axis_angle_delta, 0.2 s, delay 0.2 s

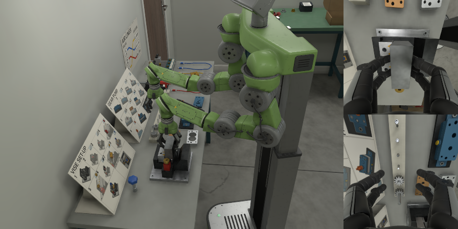R 464 -381 130, -1 1 -100, -97 25 1, 69, tips 19 -43 147, 18 43 147, -18 43 147, -18 -43 146. L 421 -53 136, 0 0 -100, -97 26 0, 33, tips 19 25 146, 18 -24 146, -18 -24 146, -18 25 146. Base. Camera 448 1146 1196, -3 -81 -59, -99 9 -7

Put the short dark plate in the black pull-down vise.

right position: -0.1 0.0 0.1; rotation: -0.48 -0.88 -0.03 0.1; gripper: 7.0; thumb: 0.0 0.0 0.0; index: 0.0 0.0 0.0; middle: 0.0 0.0 0.0; ring: 0.0 0.0 0.0
left position: 0.4 0.2 0.5; rotation: -0.65 -0.76 -0.06 0.2; gripper: 1.8; thumb: 0.0 -3.3 -1.6; index: 0.0 4.4 -2.6; middle: 0.0 4.5 -2.6; ring: 0.0 -4.5 -2.6
base: 0.0 0.0 0.0
